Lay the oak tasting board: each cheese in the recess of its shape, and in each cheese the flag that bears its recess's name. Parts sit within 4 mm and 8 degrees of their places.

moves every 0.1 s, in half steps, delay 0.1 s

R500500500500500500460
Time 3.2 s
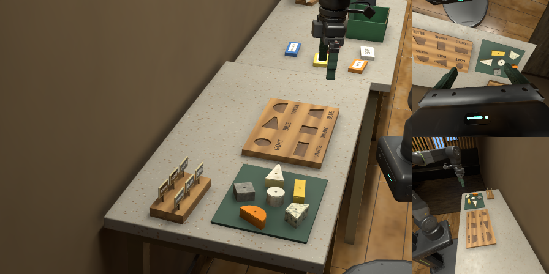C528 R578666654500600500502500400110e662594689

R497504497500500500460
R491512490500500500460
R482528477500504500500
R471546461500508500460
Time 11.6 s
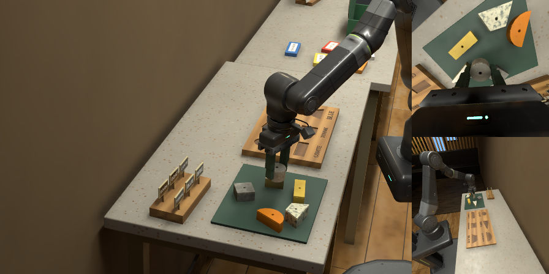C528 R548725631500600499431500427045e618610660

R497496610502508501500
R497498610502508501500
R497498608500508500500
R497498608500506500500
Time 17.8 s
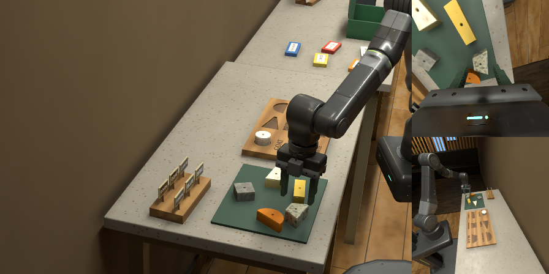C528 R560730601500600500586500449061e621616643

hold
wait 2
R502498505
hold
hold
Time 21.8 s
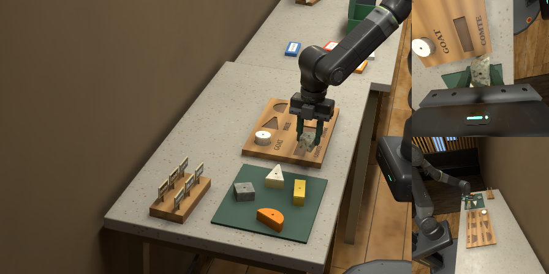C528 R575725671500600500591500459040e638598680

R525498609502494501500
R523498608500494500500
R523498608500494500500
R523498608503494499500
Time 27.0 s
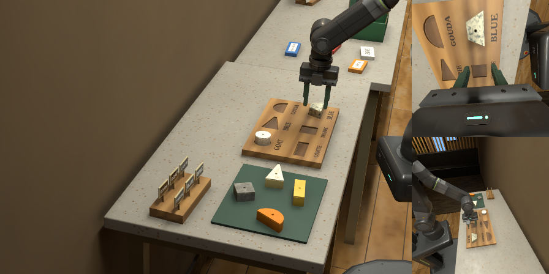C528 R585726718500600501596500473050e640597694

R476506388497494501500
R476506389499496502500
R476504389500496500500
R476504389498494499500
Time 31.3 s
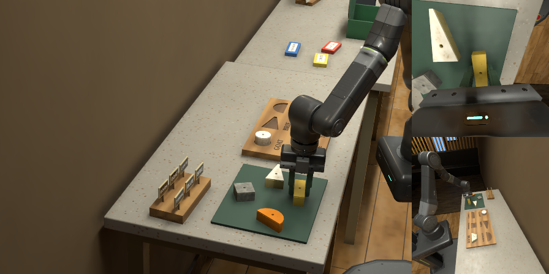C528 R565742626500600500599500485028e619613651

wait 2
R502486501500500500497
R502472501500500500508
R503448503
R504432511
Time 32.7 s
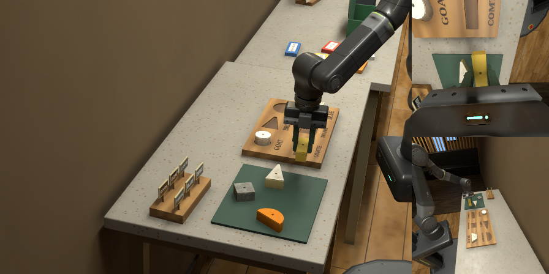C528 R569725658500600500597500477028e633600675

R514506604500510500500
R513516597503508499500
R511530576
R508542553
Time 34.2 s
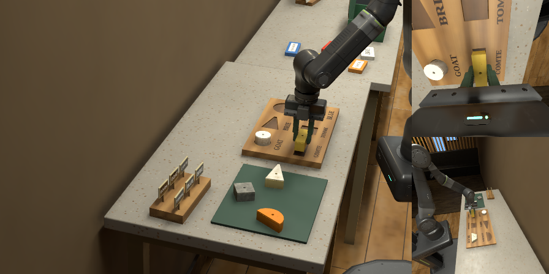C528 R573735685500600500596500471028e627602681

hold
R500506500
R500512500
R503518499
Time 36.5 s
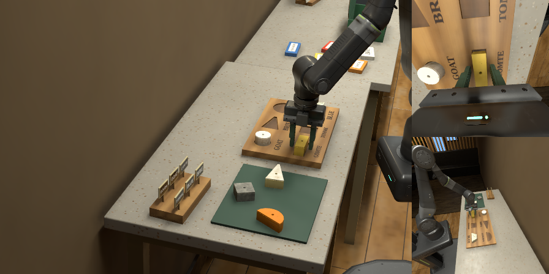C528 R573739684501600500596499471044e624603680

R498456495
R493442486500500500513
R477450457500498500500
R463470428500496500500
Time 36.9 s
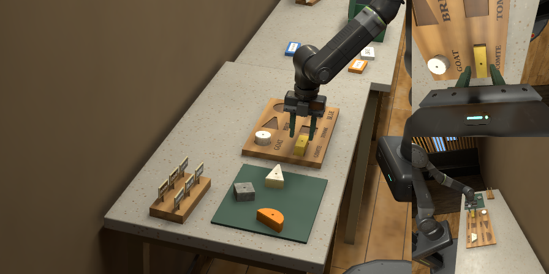C528 R570729680500600500596500471044e631600681

R453490410500494500500
R450502409500494500500
R452510410498494499500
R455510413498494499500
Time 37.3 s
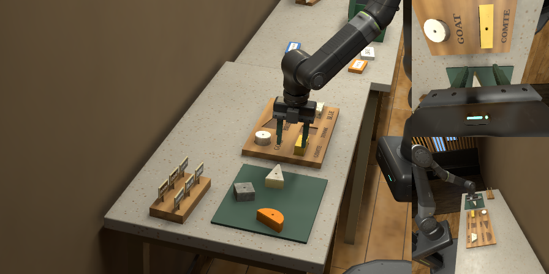C528 R560728661500600500597500475057e624604672

R461508424
R468506438499496502500
R479504458
R487502475
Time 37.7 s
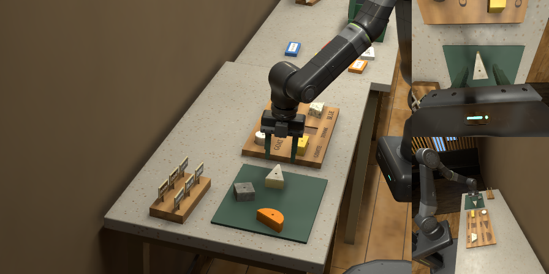C528 R552730647500600500598500478057e618609665

R494500489
hold
hold
hold
hold
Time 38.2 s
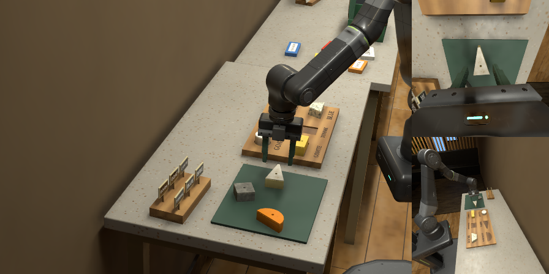C528 R551730646500600500598500478057e617609664

hold
R503498503
hold
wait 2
R501512503
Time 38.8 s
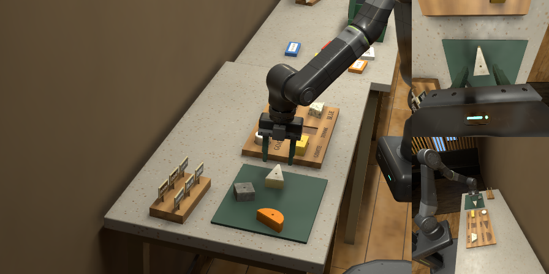C528 R552730646500600500598500478057e618609664

R501528503
R502544501
R502550501
R502540501
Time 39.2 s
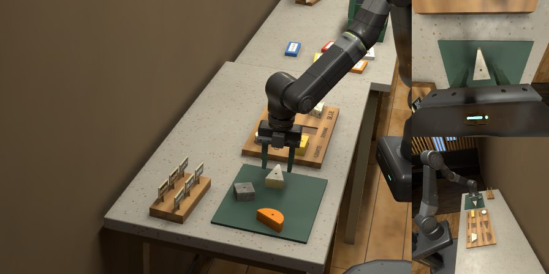C528 R551739646500600500598500478057e613612662

R502524501
R502510501
hold
hold
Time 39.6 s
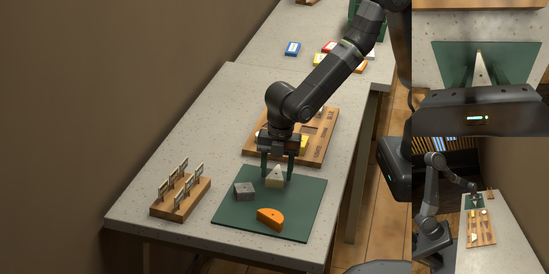C528 R551742646500600500598500478057e611614661

R501498503500500500477
hold
hold
hold
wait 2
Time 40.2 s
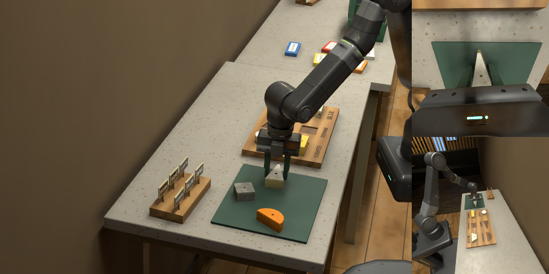C528 R551742646500600500598500478034e611614661

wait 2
R502486501500500500497
R502468501500500500508
R502442505
R502424516
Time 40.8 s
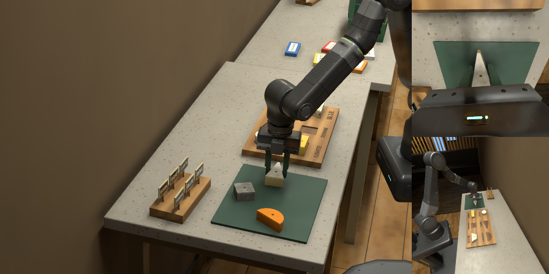C528 R551738646500600500598500478033e614611663

R505432550500502500500
R506452587
R506474609500502500500
R508488614500504500500
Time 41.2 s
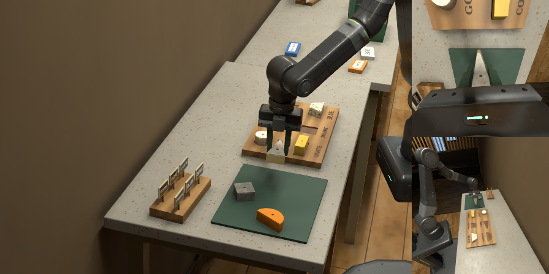C528 R552726659500600500597500477034e621605673

R508498614500504500500
R508498614500504500500
R507498616502504501500
R507498616502504501500
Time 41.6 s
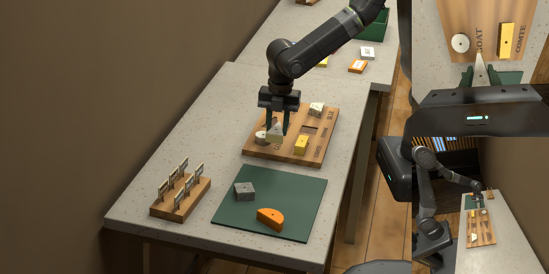C528 R553725683500600499597500474034e622604683

R506500613502504501500
R506500613502504501500
R506504613502504501500
R506512609
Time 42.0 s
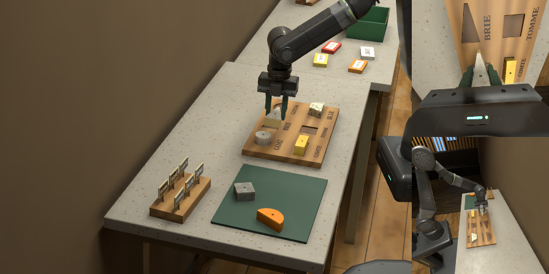C528 R554725707500600500596500472034e620604693

R506530587501502498500
R506542563
R503540534
R502530512
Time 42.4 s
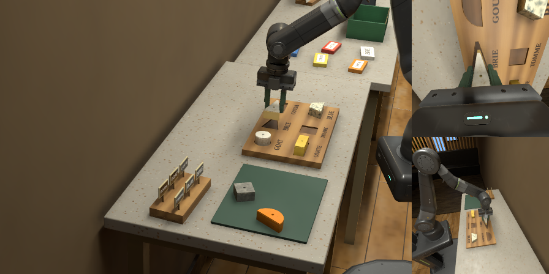C528 R555732725501600499596499470034e614608699

R502516501
hold
hold
hold
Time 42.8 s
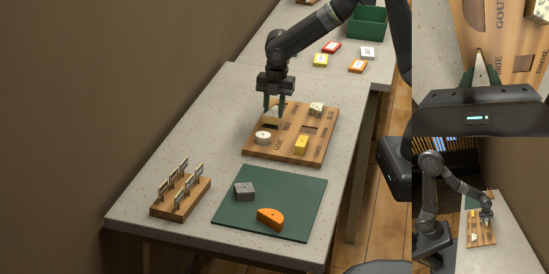C528 R555735725500600500596500471034e612608700

hold
hold
hold
R502498496
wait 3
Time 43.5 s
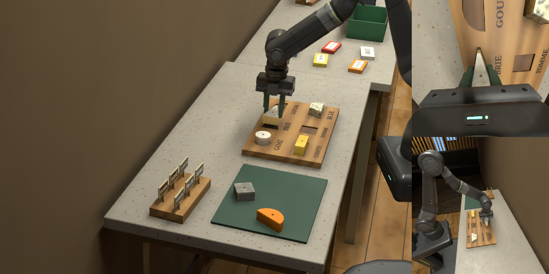C528 R555735725500600500596499470034e612608700

R503504499
R502512501
R502518501
R502518501
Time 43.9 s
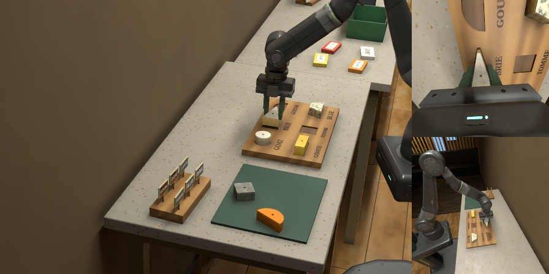C528 R555738725501600500596499470034e611609700

R503512499
R503508499
hold
hold
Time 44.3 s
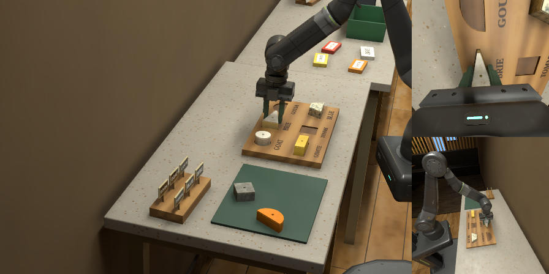C528 R555740725501600500596499470034e609610700

hold
R502498501499500502516
hold
R503498499
hold
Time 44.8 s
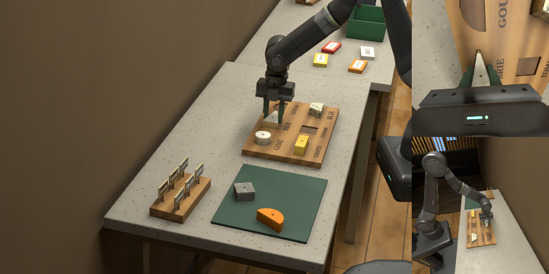C528 R555740725500600499596500470034e609610700

hold
hold
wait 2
R503486499
R501470498
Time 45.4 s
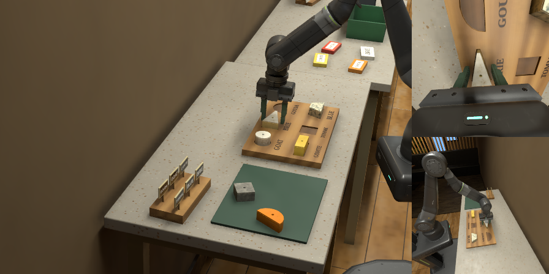C528 R555740725500600499596500470050e610610700

R499448491
R497434477500502500519
R488444442500510500500
R479466413501518498500
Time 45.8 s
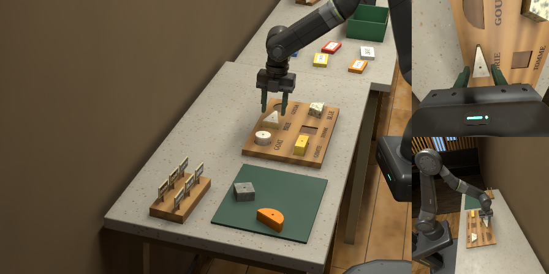C528 R555729722500600500595500469050e617605696

R474488398501528498500
R475500396500536500500
R476504398499538502500
R475504400499538502500
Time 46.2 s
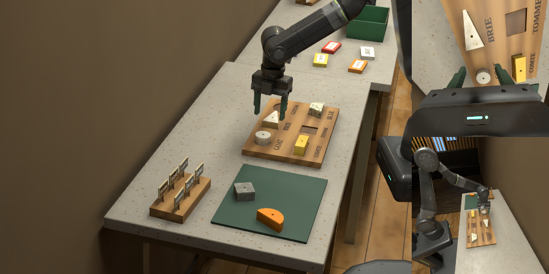C528 R549727700500600500586500449069e616606687

R475504400500538500500
R475504400498538499500
R475504400497540501500
R477502401499540502500
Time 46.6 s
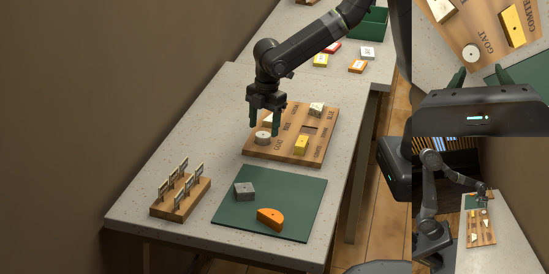C528 R543728679500600500568500427069e613609677

R477504401500538500500
R476504403500538500500
R474504402497538501500
R475502400497538501500
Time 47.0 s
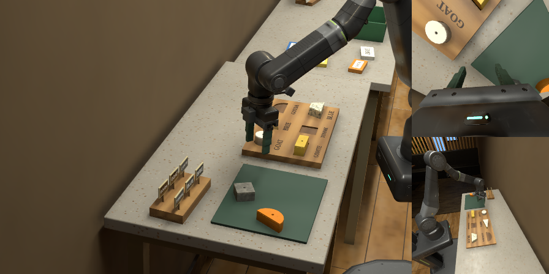C528 R537729657500600501545501411069e609613667

R475502400500536500500
R475504400500532500500
R478504410497524501500
R482502425497514501500
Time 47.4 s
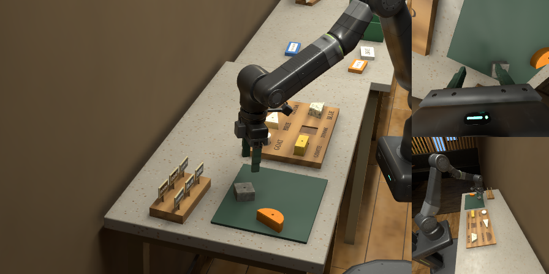C528 R532730636500600501521501402069e605620657

R488500447
R494500467500502500500
R497498486
hold
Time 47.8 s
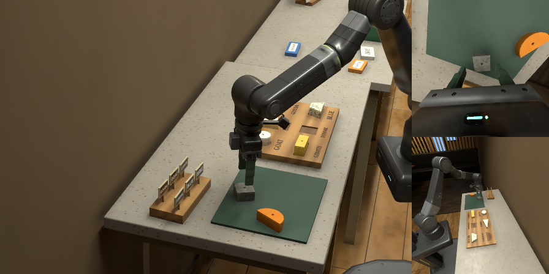C528 R529730625500600501517501401069e603623652

hold
hold
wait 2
R502498505
hold
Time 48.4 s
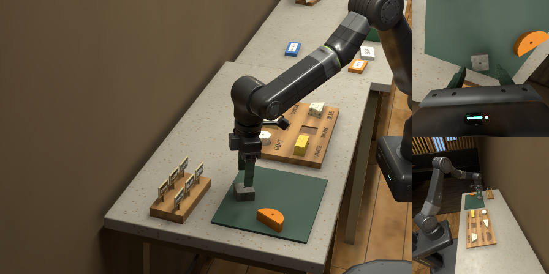C528 R529730625500600500517500401069e603623652

hold
R501498503
hold
R501500503
R502512501
R502528501
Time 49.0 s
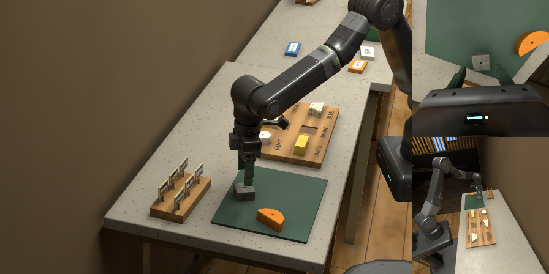C528 R529730626500600500517500401069e603623652

R502542501
R504548502
R504540502
R502526501
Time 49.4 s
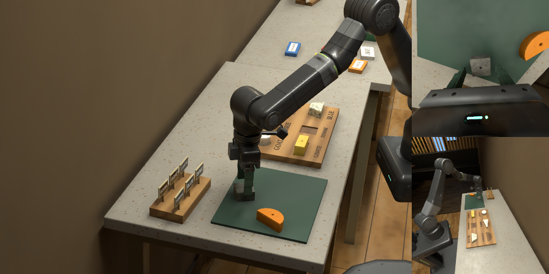C528 R529740626500600501517500401069e600627650

hold
R501502503
hold
R501498503500500500477
R502498501
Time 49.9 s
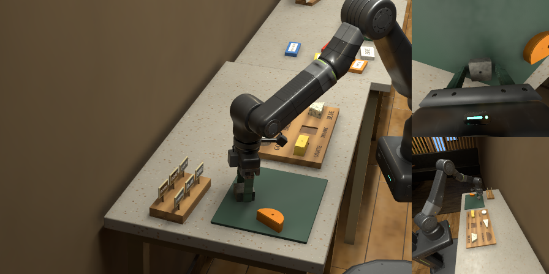C528 R529742626500600500517500401069e599628650

hold
hold
hold
hold
hold
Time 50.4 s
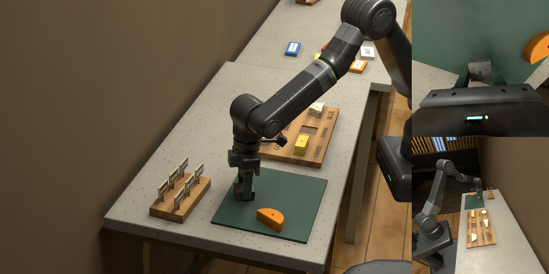C528 R529742625500600500517500401047e599628650

hold
R503484503499500502497
R503468503499500502508
R504442506
R508424512
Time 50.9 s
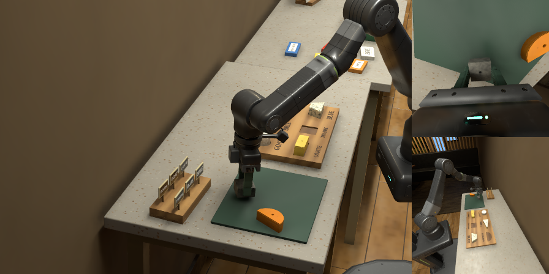C528 R529736626500600500517500401046e602625651

R525430543500504500500
R544450575501506498500
R556472593501510498500
R560488600500514500500
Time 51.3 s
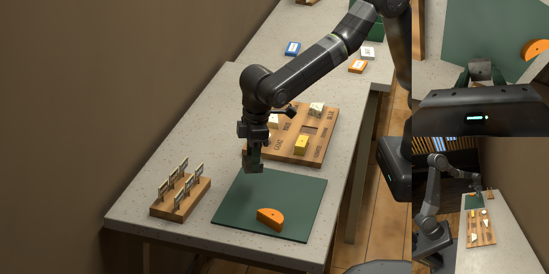C528 R537725639500600500512500401047e611614661

R560498600500518500500
R560498600500518500500
R560498600500518500500
R560498600500518500500
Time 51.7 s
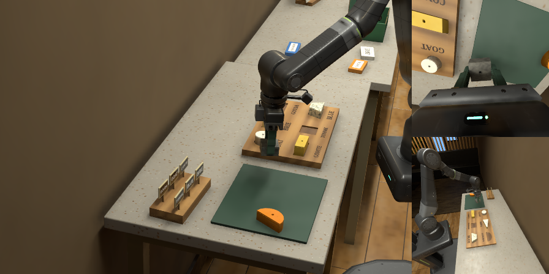C528 R549725660500600500499500400047e620606672

R560498600501518498500
R560498600501518498500
R560498600502516501500
R560498600502516501500
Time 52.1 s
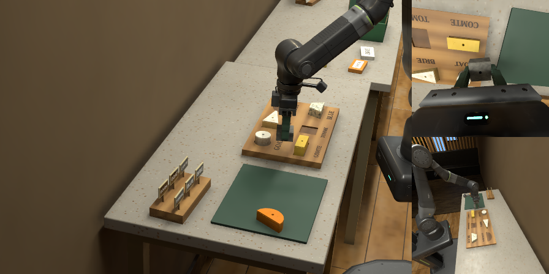C528 R562725681500600499486499401047e628601682

R560498600500518500500
R558500599501518498500
R559506597503514499500
R556512593503512499500
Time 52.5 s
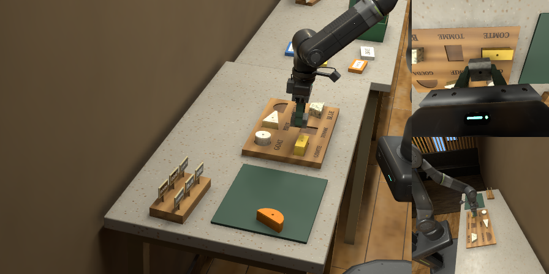C528 R575726702500600500474500403047e635598690

R546526576502508501500
R533540555
R518542529
R506532511
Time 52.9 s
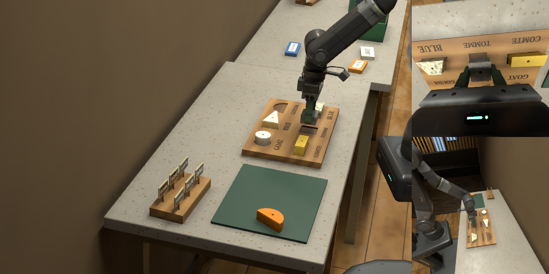C528 R582733715500600500471500404047e633599694

R502516501500500500500
hold
hold
hold
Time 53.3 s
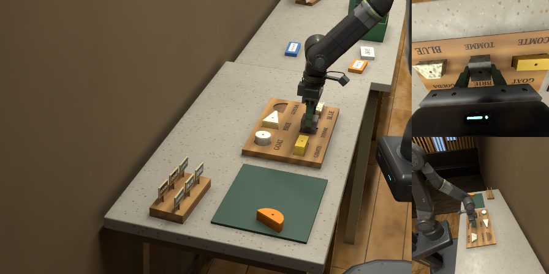C528 R582735715500600500471500404047e630600694

hold
hold
R501500498
R499500497
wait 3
R503506499
